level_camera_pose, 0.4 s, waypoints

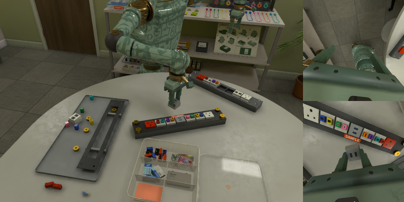R 113 651 861, -1 100 0, -69 -1 -72, 36. L 533 530 1465, 0 100 0, -63 0 -78, 110. Base. Camera 763, 1 61 80, 100 -1 0
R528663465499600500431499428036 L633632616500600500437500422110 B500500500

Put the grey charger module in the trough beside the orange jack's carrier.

R556663487499600500430499428026
